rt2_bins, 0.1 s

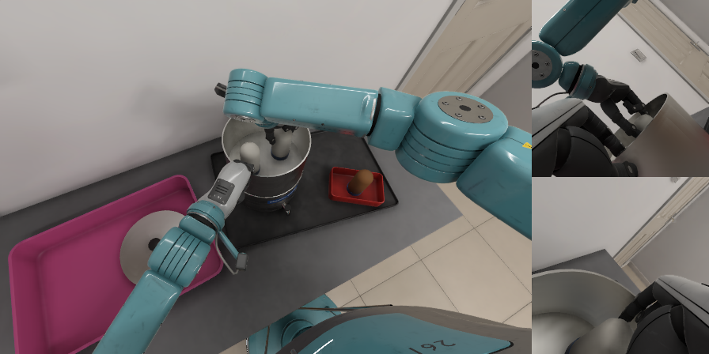R 545 -51 229, 0 0 -100, 31 -95 0, 27, tips 16 18 124, 15 75 125, 6 45 63. L 456 63 240, 46 -40 -79, -60 52 -61, 0, tips 16 -39 124, 16 -54 125, 7 -45 63. Base. Camera 227 112 707, 41 -16 -90, -32 -95 2

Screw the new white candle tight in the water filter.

0 128 128 128 128 128 140 180 128 126 128 128 130 128 128 128 128 128 128 128 128 128 128 255 128 128 128 128 128 128 128 128 128 128 128 128
